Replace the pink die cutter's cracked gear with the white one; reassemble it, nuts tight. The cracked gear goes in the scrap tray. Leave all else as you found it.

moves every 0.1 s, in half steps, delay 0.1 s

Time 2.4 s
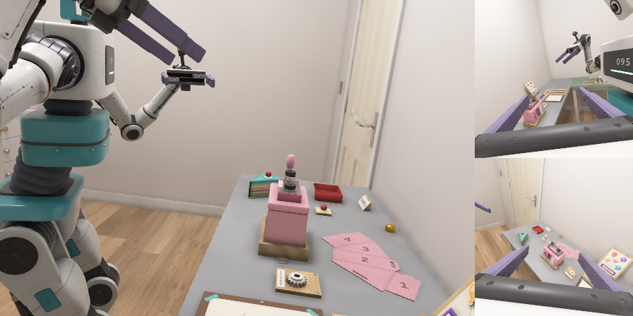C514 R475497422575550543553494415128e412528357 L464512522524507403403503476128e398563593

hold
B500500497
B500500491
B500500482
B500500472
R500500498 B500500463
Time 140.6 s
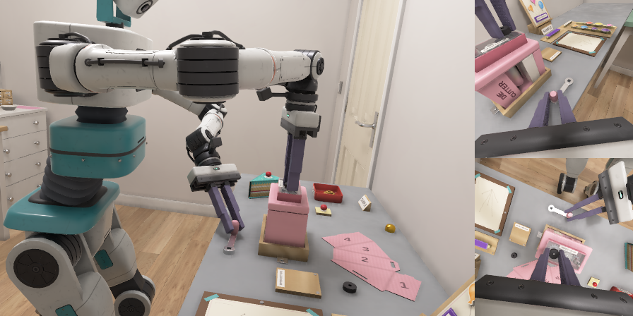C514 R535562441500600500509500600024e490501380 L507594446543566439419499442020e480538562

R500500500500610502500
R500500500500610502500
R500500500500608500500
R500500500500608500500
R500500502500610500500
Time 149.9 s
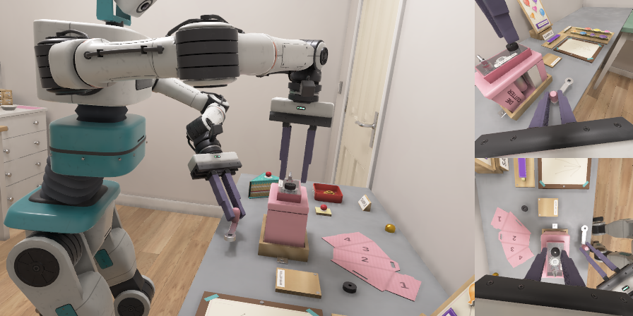C514 R537556438500600500402500518036e489496379 L507581447543566439419499442020e483528563

R532518455500426500500 L529396522
R534524453500422500506 L540400531
R534528453500422498500 L552408540e493424539
R532530455500424498500 L561418548502500500500
R532532455500424498500 L570434555
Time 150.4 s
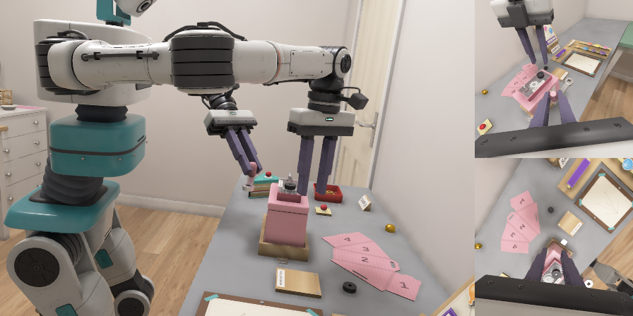C514 R546562426500600500414500449041e488500377 L518554455543566439419499442020e483507573

R534534455500424498500 L577448560
R534538453498424500500 L577468560
R532538455498424500500 L570488555
R531542458500424498500 L552512542
R530542456500426498500 L532528526502500498500
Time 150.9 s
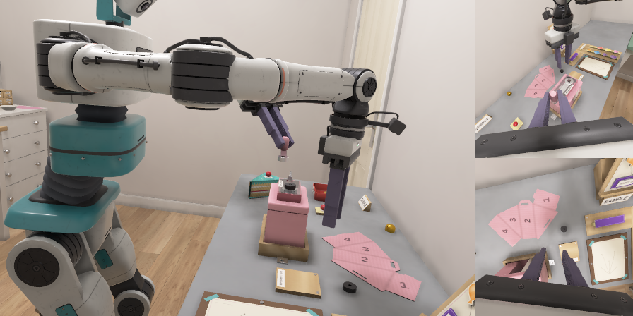C514 R555572413499600500469500405042e489505378 L538544471543567439419499442020e478504581

R529544458500432498500 L516530512
R528542464500440498500 L504522503e498504502
R520540471500452500500
R515534480500464500500
R511528489500478498500 L500502500
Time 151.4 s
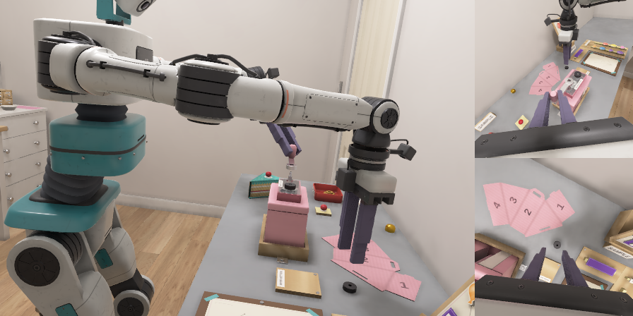C514 R562584403499600500524500403042e491510382 L540550473544567440419501442020e477506581

R505518495500488498500
R502510498
hold
hold
hold
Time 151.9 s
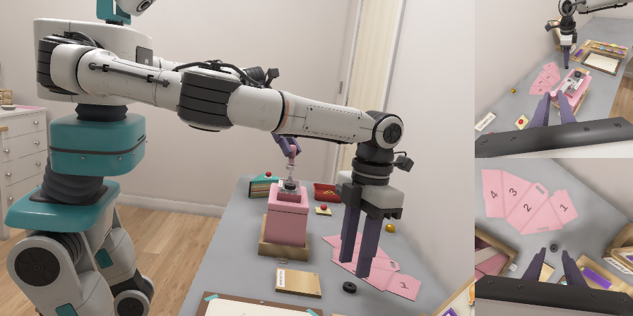C514 R563587402500600500532500405042e491511382 L540550473544567440419501442020e478506581

R500514500500500500494 L500508500
R500530500 L500520502
R500540500 L500526502498500502500
R500544498 L500524502
R500536500 L500520500500500500500
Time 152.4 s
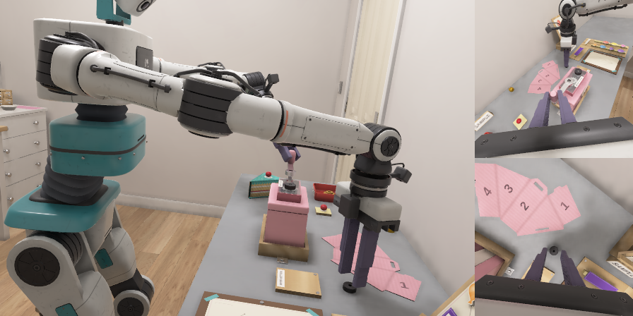C514 R563594402500600500532500405036e491514383 L540554474543567439419499442020e477508582

R500526500 L500514500
L500508500
hold
R500500500
R500500500500500500464
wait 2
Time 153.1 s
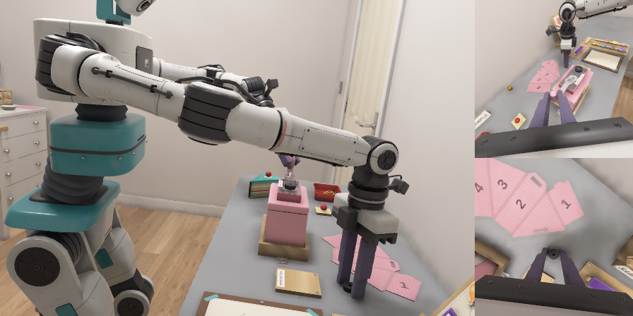C514 R563599402500600500532500405036e491517385 L540557474543567439419500442020e477510582

hold
hold
hold
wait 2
R500488500
R498472500
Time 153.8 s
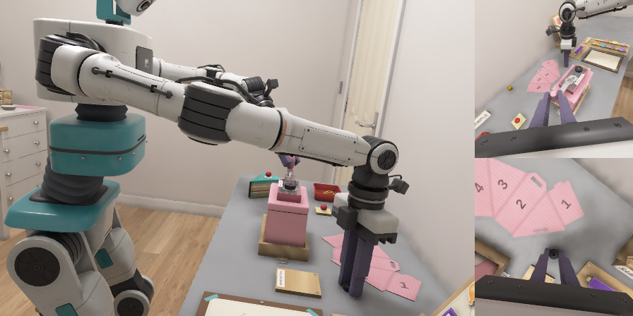C514 R563598402500600500532500405024e491516384 L540557474543567439419500442020e477510582

R499454504500494500500
R497442510500482500500
R489438522500462500500
R484440530500442500500
R483446539500430502500
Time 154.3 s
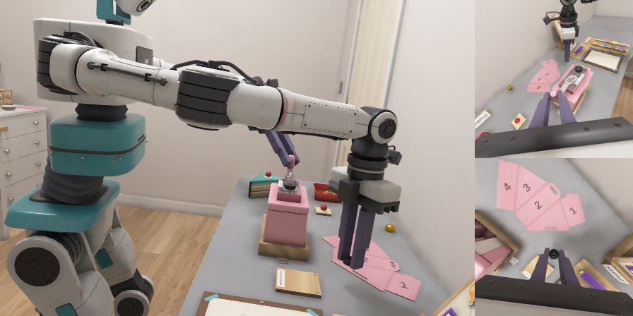C514 R561583407501600500557499418024e490509380 L540557474543567439419500442020e477510582

R481450541500424502500
R479456543500422500500
R479460541500422500500
R477462543500422502500
R480462545500420502500
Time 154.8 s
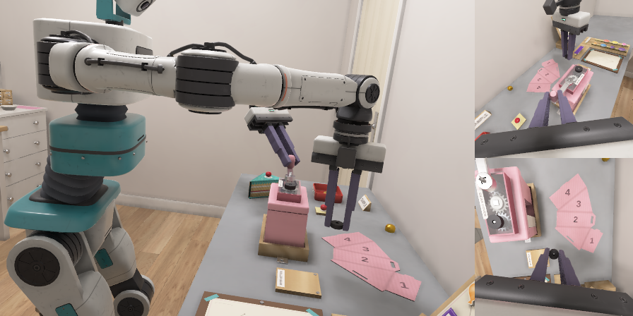C514 R555570418500600500598500478024e490504380 L540557474543567439419500442020e477510582

R480466545500420502500
R479468543500420500500
R479468543500420500500
R479470543500418502500
R480470545500418502500e506478517
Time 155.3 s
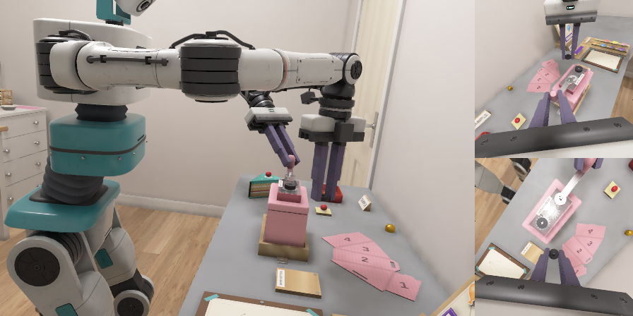C514 R549561430500600500585500553024e492500383 L540557474543567439419500442020e477510582

R480470545500418500500
R479472543500420500500
R478476545500420502500
R480478545500418500500 L500500500
R480478545500416500500
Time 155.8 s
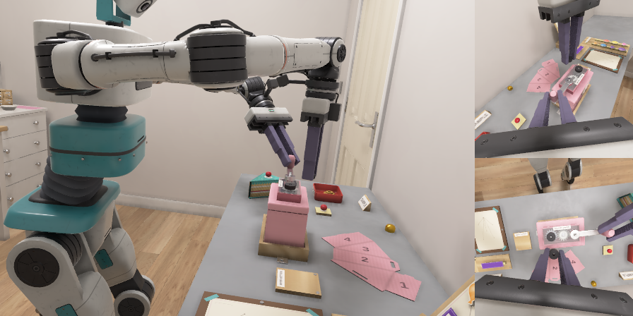C514 R544554443500600500522500598024e493496388 L540557474543567439419500442020e477510582

R479478543500418500500
R479482543500420500500
R479488541500424500500
R483496537500432502500
R488508528500450502500
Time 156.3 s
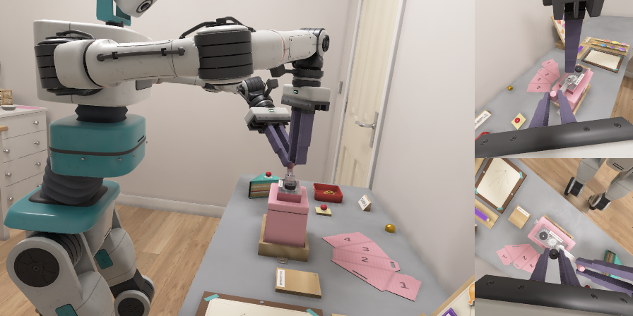C514 R538550453500600500456500590024e495495392 L540557474543567439419500442020e477510582

R490518519502466500500
R495522509502482500500
R498520502500494500500
R500512500
hold
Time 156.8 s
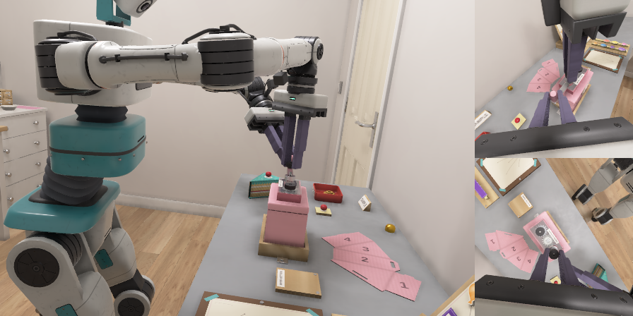C514 R537554457500600500437500577024e496497394 L540557474543567439419500442020e477510582

hold
R502510498
R502518498
R502520500
R502516500
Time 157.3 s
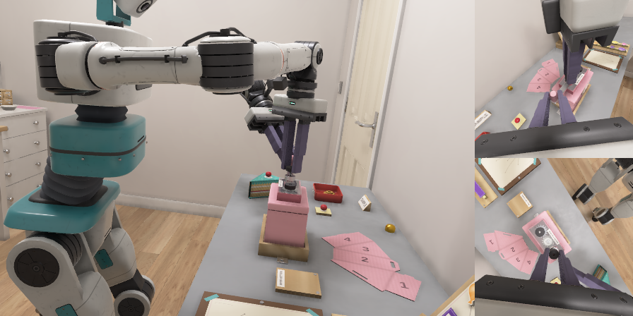C514 R537557457500600500437500577024e496499394 L540557474543567439419500442020e477510582

R500510500
hold
hold
R500504500500546500500
R500504500500590500500
R500504500500604500500
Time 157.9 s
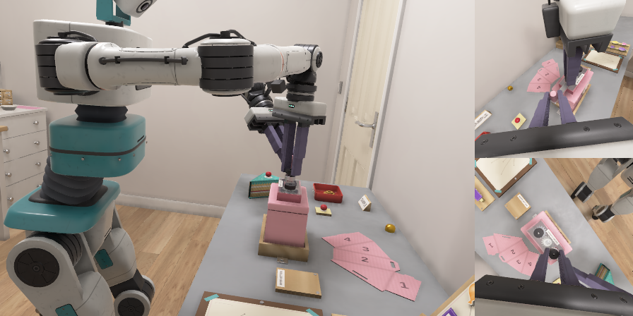C514 R537558457500600500457500590024e496499394 L540557474543567439419500442020e477510582

R500504500500608500500
R500504500500608500500e500492500
R500504500500608500500
R500504500500608500500
R502504500500608500500
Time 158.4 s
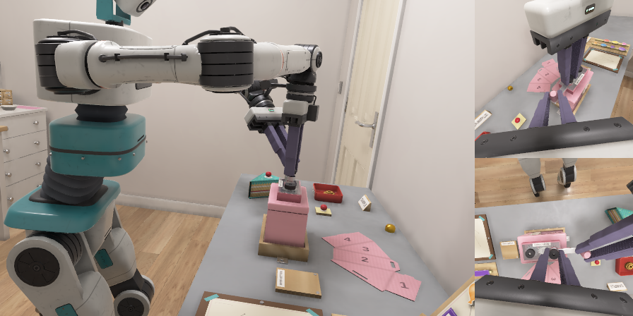C514 R537558457500600500544500590024e496498394 L540557474543567439419500442020e477510581

R502504500500608500500
R502504500500608500500
R502502500500606500500
R502502500500606500500
R502502500500608500500
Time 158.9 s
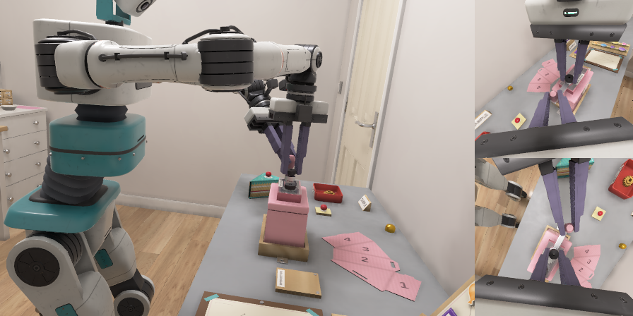C514 R537558457500600500600500500024e496497394 L540557474543567439419500442020e477510582

R502502500500608500500
R502502500500606500500e498490498
R502502500500606500500
R502502500500606500500
R502502500500606500500
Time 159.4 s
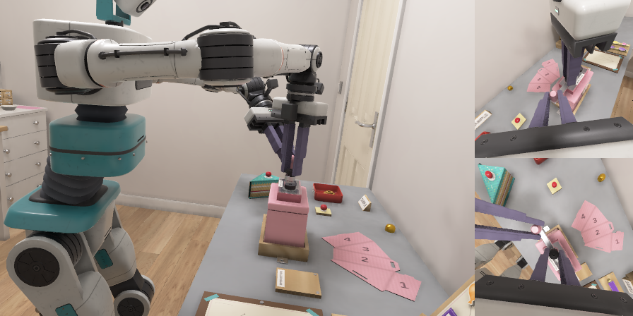C514 R537558457500600500552500414024e496495394 L540557474543567439419500442020e477510582

R502502500500606500500
R502502500500606500500
R502502500500606500500
R502502500500606500500
R502502500500608500500
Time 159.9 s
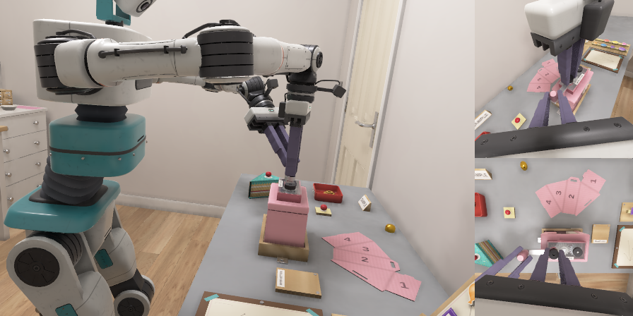C514 R537558457500600500464500407024e496495394 L540557474543567439419500442020e477510581

R500500500500608500500
R500500500500606500500
R500500500500606500500e498490498
R500500500500606500500
R500500500500598500510
